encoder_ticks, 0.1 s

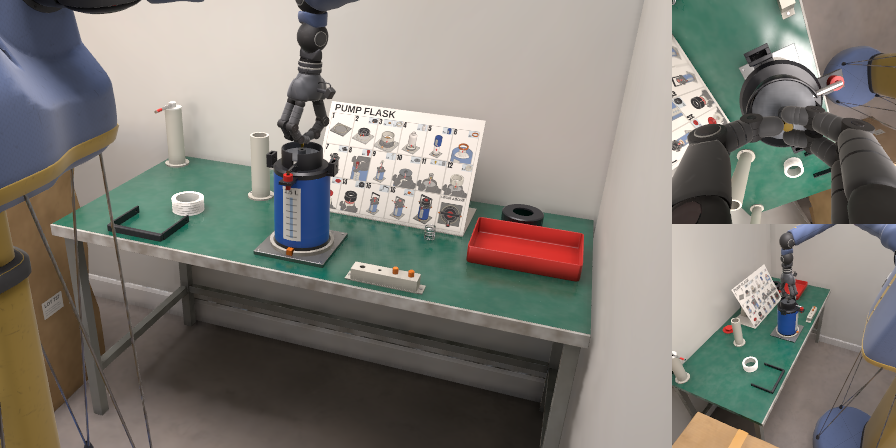R joints 97 53 -113 109 -72 4 -10, 677 -342 300, -8 6 -100, -90 42 9, 0, tips 0 -12 157, 15 6 159, -15 10 160. Torso joints 874. Base. Camera -838 -968 846, 85 30 -43, 34 -94 2
3157,2653,759,3290,1226,2091,1935,0,0,-12,157,15,6,159,-15,10,160,874,0,0,2048

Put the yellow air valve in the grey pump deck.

3147,2651,758,3284,1233,2084,1932,0,0,-10,156,15,6,158,-15,7,158,874,0,0,2048
